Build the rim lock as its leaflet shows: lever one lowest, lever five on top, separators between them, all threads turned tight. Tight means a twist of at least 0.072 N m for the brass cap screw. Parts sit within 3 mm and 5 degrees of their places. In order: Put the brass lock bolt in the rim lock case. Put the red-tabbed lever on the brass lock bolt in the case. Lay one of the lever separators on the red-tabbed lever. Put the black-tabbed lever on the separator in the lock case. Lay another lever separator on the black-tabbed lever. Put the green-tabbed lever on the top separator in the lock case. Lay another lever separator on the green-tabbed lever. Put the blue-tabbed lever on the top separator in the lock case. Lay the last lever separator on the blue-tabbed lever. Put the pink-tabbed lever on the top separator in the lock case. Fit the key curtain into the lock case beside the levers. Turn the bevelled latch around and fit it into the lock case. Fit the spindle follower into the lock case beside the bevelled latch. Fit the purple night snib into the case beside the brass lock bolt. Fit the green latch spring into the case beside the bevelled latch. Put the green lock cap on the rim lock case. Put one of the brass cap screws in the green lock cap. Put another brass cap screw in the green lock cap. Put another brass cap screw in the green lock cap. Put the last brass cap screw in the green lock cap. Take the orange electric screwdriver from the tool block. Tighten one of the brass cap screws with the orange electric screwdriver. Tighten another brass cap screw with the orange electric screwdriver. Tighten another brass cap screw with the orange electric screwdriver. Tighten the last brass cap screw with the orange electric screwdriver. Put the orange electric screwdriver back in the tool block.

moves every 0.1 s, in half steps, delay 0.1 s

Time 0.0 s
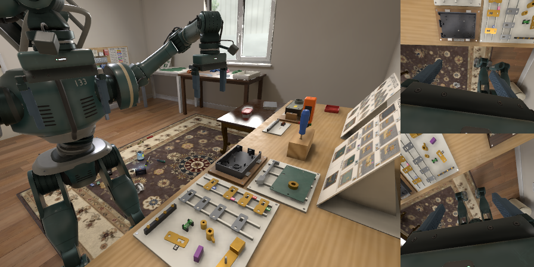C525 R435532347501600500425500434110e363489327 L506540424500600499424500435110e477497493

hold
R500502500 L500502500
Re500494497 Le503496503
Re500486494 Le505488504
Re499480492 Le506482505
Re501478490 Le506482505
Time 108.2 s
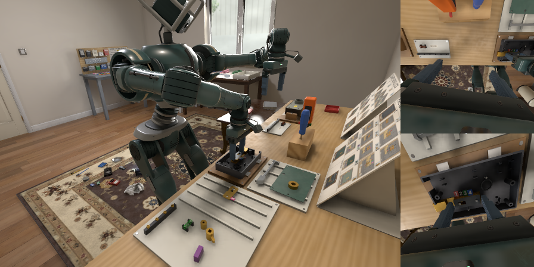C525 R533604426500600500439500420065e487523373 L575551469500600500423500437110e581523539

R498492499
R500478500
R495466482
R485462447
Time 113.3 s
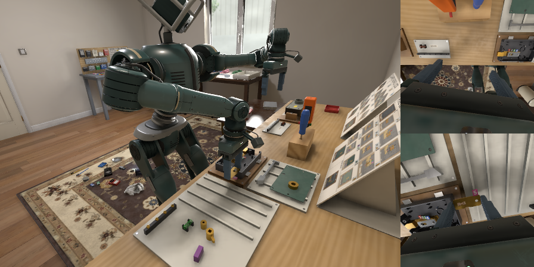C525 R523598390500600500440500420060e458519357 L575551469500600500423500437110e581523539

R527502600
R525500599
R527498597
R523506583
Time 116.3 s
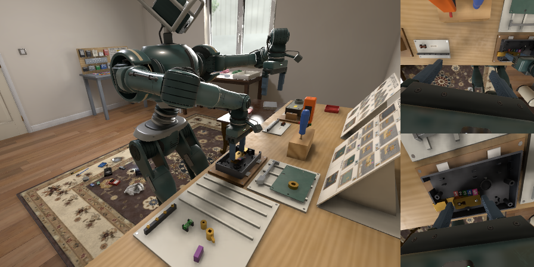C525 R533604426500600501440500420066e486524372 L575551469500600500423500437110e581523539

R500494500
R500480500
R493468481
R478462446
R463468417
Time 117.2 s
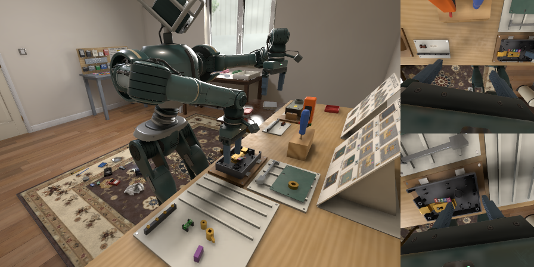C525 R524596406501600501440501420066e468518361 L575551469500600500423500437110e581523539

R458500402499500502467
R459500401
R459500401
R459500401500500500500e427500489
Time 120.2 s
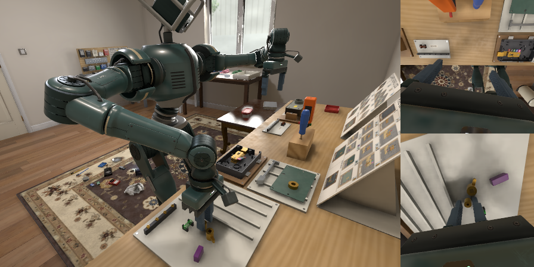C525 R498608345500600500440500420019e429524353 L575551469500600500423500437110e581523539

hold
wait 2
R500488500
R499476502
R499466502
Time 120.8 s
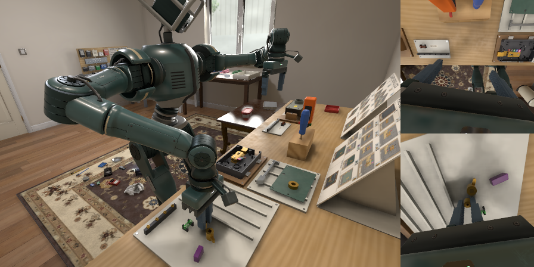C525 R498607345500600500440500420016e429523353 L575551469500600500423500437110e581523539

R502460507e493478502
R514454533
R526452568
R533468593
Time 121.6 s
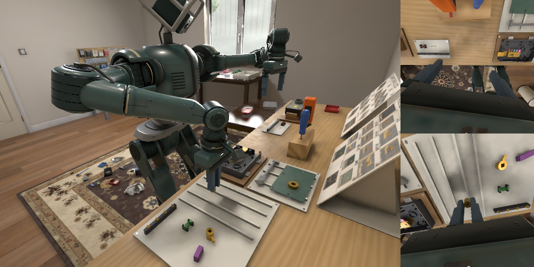C525 R507595368500600500440500420016e436518353 L575551469500600500423500437110e581523539

R537500604
R538500602
R538502605
R540500604
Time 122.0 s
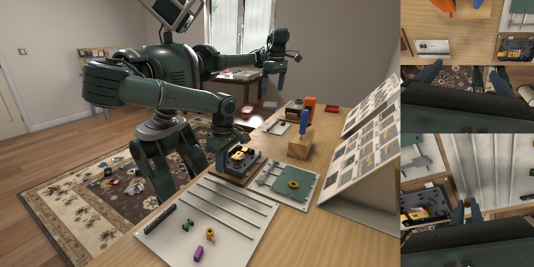C525 R515595390500600500440500420016e452516355 L575551469500600500423500437110e581523539

R538500602
R538500602e591500542
R537502601e588500548
R531504586
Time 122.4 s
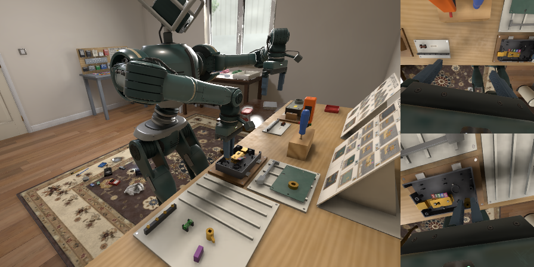C525 R523595412500600500440500420016e471517362 L575551469500600500423500437110e581523539

R523510568
R517512544
R512512529
R507508517
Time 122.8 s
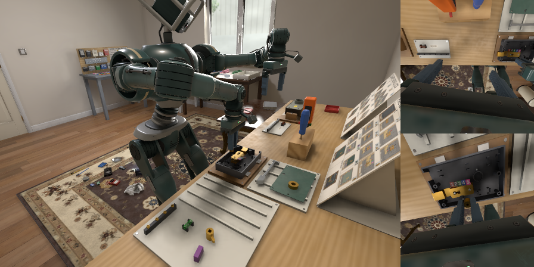C525 R528596427500600501440500420016e484519371 L575551469500600500423500437110e581523539

R503504508
hold
R500500500
hold
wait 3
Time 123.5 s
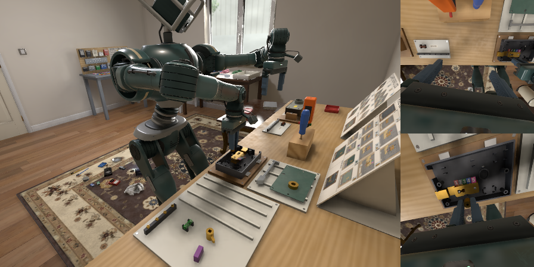C525 R529598429500600501440501420016e486520372 L575551469500600500423500437110e581523539

hold
R500502500
R500506500
R499510502
R499512502
R500512500
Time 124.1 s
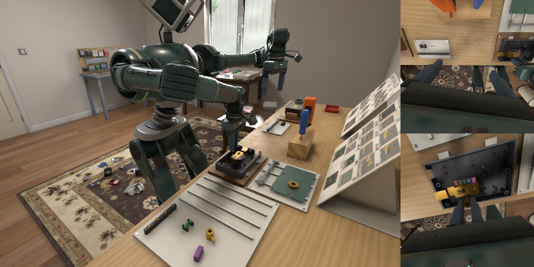C525 R529599430500600501440501420016e486520372 L575551469500600500423500437110e581523539

R500510500
R500510500
R500510500
R502512501
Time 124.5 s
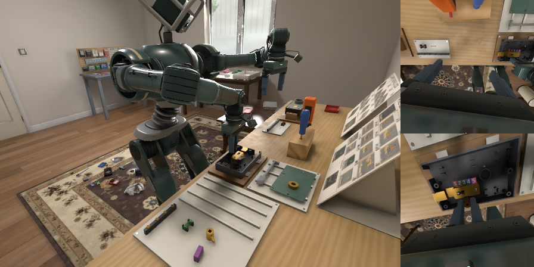C525 R529601430500600501440501420016e486522372 L575551469500600500423500437110e581523539

R502512501
R500510500
hold
hold
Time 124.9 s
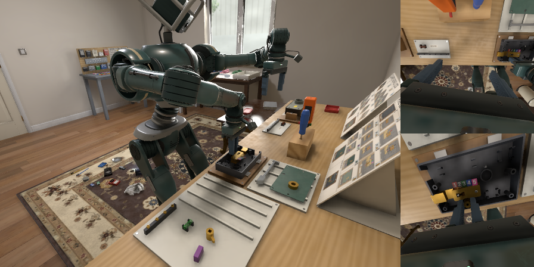C525 R529603430500600501440501420016e486523373 L575551469500600500423500437110e581523539

hold
R500500500500500500510
R500500500500500500506
hold
hold
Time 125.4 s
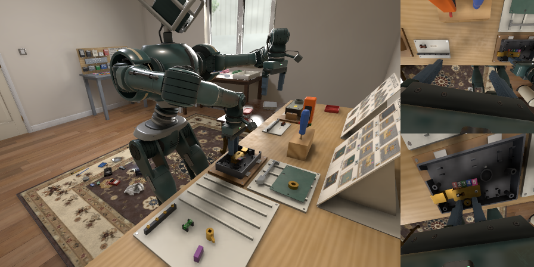C525 R529603430500600501440501420022e486523373 L575551469500600500423500437110e581523539

R500490500
R500474500
R511466488500510500500
R530470465500528500500
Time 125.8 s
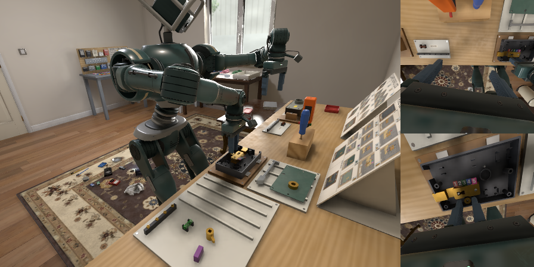C525 R529600430500600501439501421022e486522372 L575551469500600500423500437110e581523539

R542480449499552502500
R541490450500572500500
R538496456500586500493e497498497
R537500458500590500500e503498503
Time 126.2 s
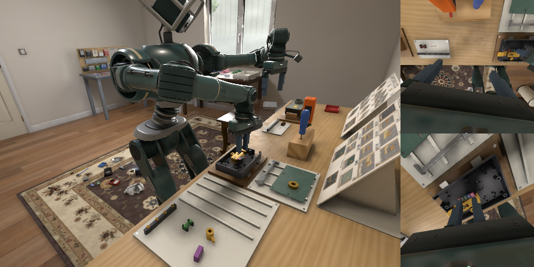C525 R537596420500600501412500452022e484520371 L575551469500600500423500437110e581523539

R537500458497590500500e505498504
R537500458498588499500e503500503
R537500458498588499500
R534502458500588500500
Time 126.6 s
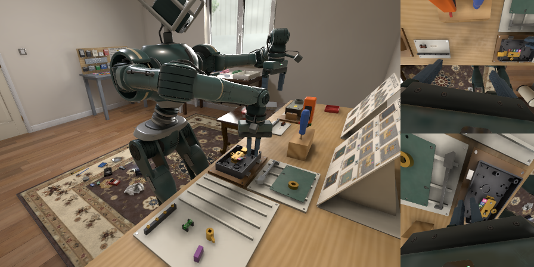C525 R545596411500600500401500516015e485520371 L575551469500600500423500437110e581523539

R533508459500574500500
R533516459500548500500
R528520468500524500500
R520518477
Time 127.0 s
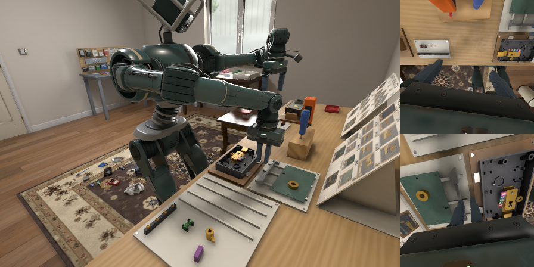C525 R552599402499600501419499558015e486522372 L575551469500600500423500437110e581523539

R512514486
R508510491
R504504495498500499500
hold
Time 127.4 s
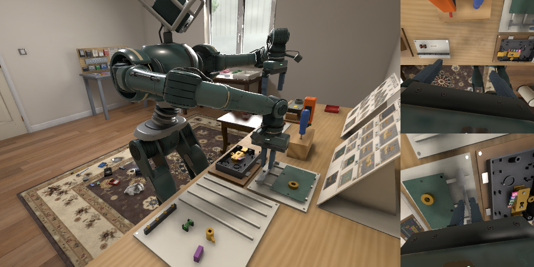C525 R554601399500600500420499559015e487524373 L575551469500600500423500437110e581523539

hold
hold
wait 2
R503514500
R504526498
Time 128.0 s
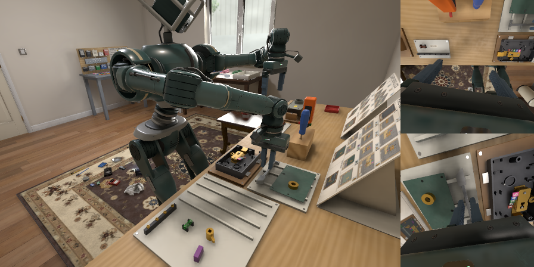C525 R554601399500600500420500559015e487524373 L575551469500600500423500437110e581523539

R503532500
R502526501
R500518500
R500510500
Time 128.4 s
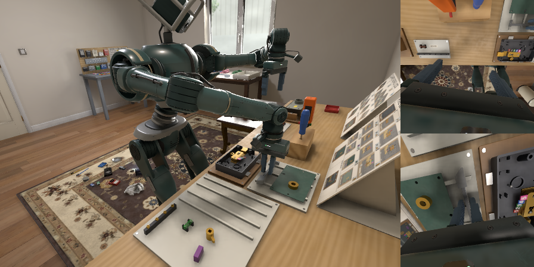C525 R555607399500600500420500559015e488527374 L575551469500600500423500437110e581523539

R500506500
hold
hold
R500498500500500500485
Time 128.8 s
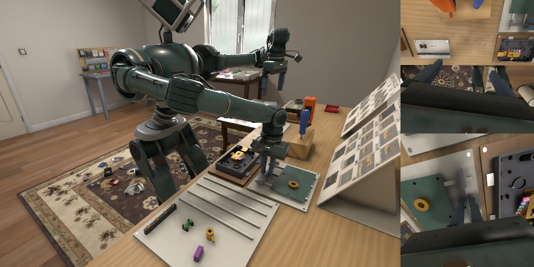C525 R555609399500600500420500559015e488528375 L575551469500600500423500437110e581523539

hold
hold
hold
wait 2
R500492500
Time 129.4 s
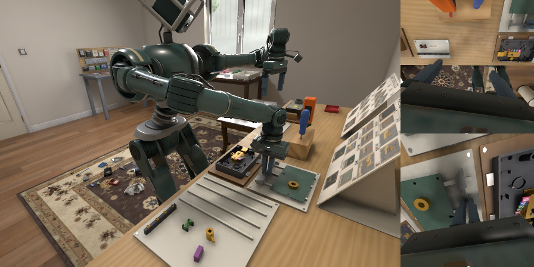C525 R555608399500600500420500559007e488528375 L575551469500600500423500437110e581523539

R500482500
R500474500
R499468504500502500500
R490462521500512500500
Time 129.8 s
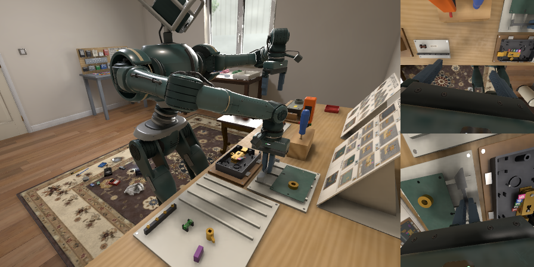C525 R555605399500600500420500560007e488527374 L575551469500600500423500437110e581523539

R484458537500526500500
R487472531500546500500
R493488518500562500500
R495498509500570500500
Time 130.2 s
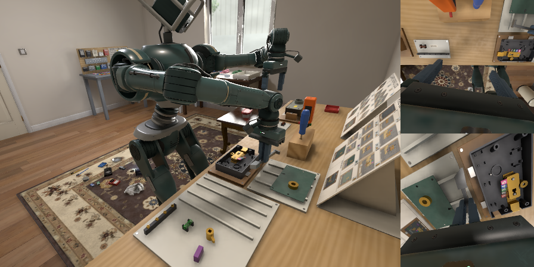C525 R552598405500600500437500577007e487522373 L575551469500600500423500437110e581523539

R496496507500574500500e505488504
R496496507499574502500
R495498509499574502500
R495500509500572500500
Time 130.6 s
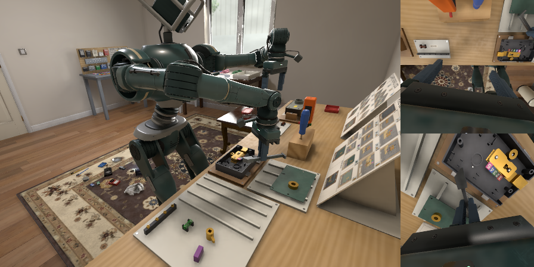C525 R552597407500600500485500599007e488520374 L575551469500600500423500437110e581523539

R496498510500572500500
R498498509500574500500
R496498510500574500500
R495500509500574500500
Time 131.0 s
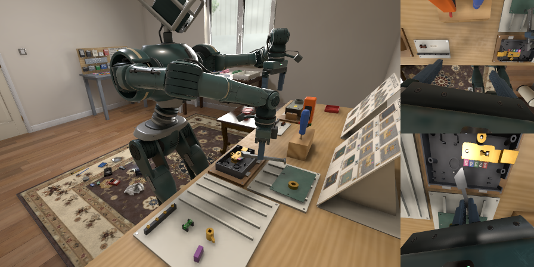C525 R551597409500600500538500593007e488519374 L575551469500600500423500437110e581523539

R495500509500574500500
R495500509499574502500
R495498509499572502500e502486504
R495498509500572500500
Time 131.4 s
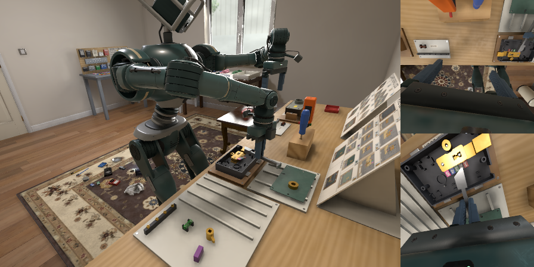C525 R550597411499600500580501560007e488519375 L575551469500600500423500437110e581523539

R496498510500574500500
R496500510500574500500
R495502509500574500500
R496502507500574500500
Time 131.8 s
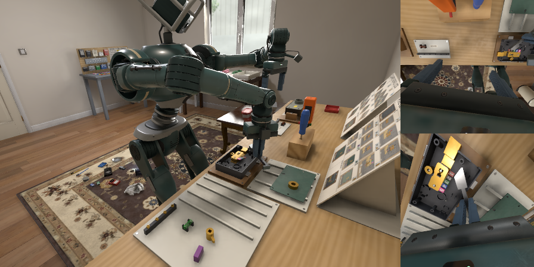C525 R549597413500600501599500511007e489517375 L575551469500600500423500437110e581523539

R496500507500574500500
R496500510500572500500
R495500512500570500500
R493504518499554502500
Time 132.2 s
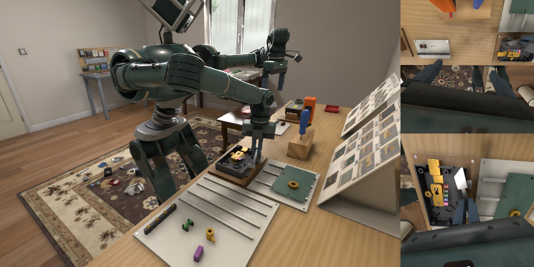C525 R548598414500600501591500459007e489516376 L575551469500600500423500437110e581523539

R489508522499534502500
R489510525500516500500
R490508521
R493506515
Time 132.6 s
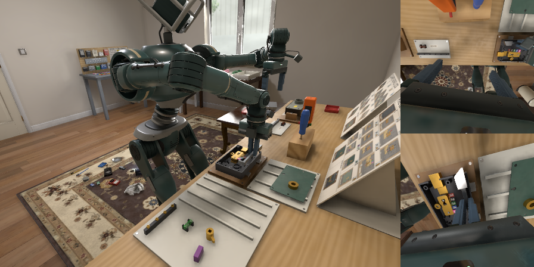C525 R546600419500600501580501440007e490515377 L575551469500600500423500437110e581523539

R498504509
R499502504
hold
hold
R500498500500502500500
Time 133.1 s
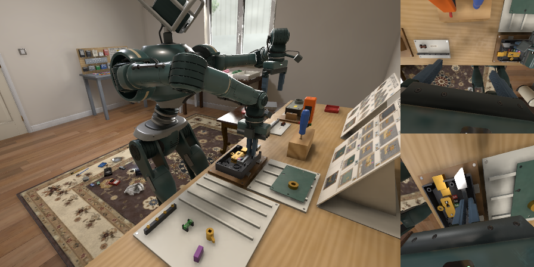C525 R545600421500600501580501440007e491516378 L575551469500600500423500437110e581523539

hold
hold
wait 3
R501502498
R500506497498500499500
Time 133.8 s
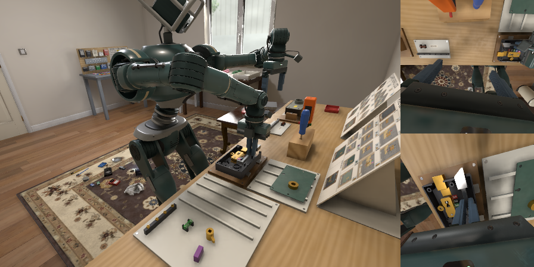C525 R545600421500600501580501439007e491516378 L575551469500600500423500437110e581523539

R500508497
R498510499
R498510499
R500510500
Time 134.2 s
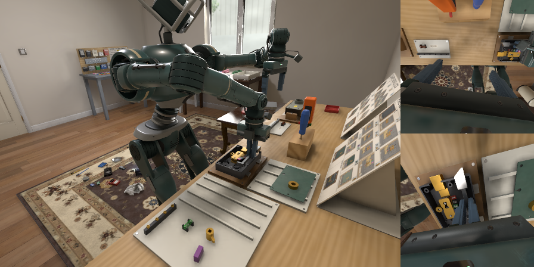C525 R546602420501600500580500439007e491516378 L575551469500600500423500437110e581523539

R498514499
R498516499
R500516500
R500516500
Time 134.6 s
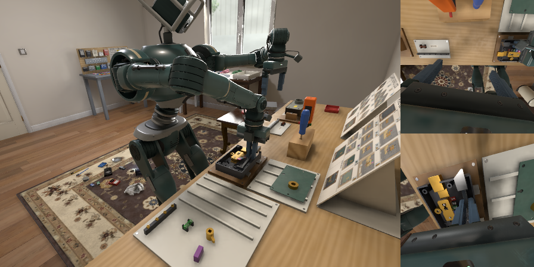C525 R546604420501600501580500439008e491517377 L575551469500600500423500437110e581523539

R500516500
R500500500500500500500
hold
hold
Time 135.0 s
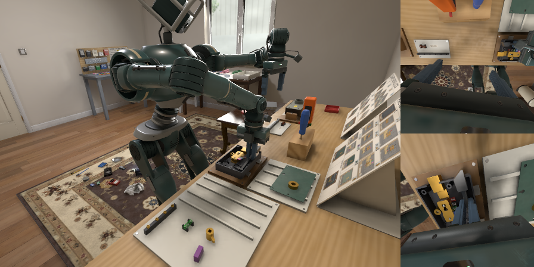C525 R546605420501600501580500439007e491518378 L575551469500600500423500437110e581523539

hold
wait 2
R500496500499498502500
R498490499
R500484500
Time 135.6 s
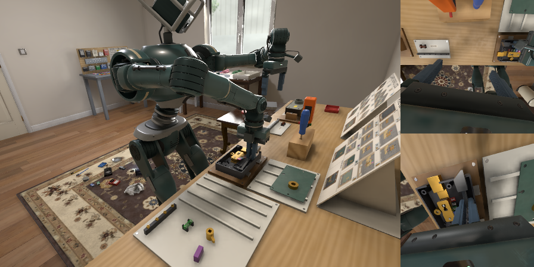C525 R545604420500600500580500440007e491518378 L575551469500600500423500437110e581523539

R500484500
R500490500
R500496500
R500498500
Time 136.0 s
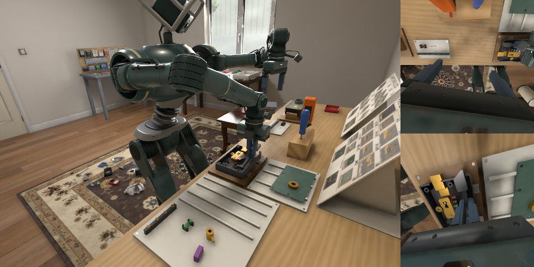C525 R545602420500600500580500440007e491516378 L575551469500600500423500437110e581523539

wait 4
R500502500
R498506499499496502500
R497510500
R497510500
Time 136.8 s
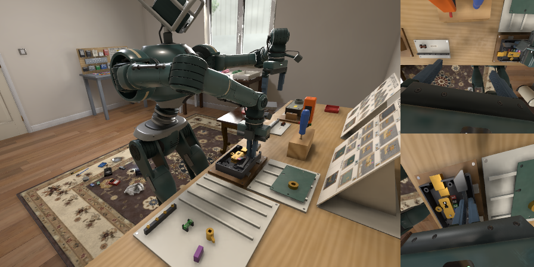C525 R545602420500600500581500441007e491517378 L575551469500600500423500437110e581523539

R500510500
R501510498
R500510500
R501510498
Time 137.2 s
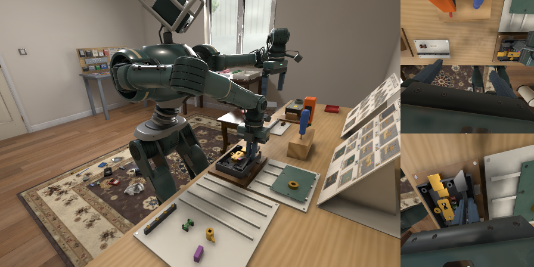C525 R545604420499600499581500442007e492518378 L575551469500600500423500437110e581523539

R501514498
R500500500500500500500
hold
hold
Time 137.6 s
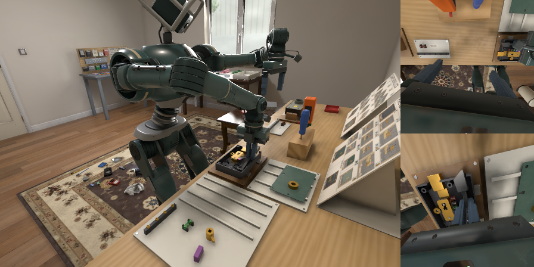C525 R545605420500600500581500442007e491518378 L575551469500600500423500437110e581523539

hold
hold
hold
R500496500
R500490500
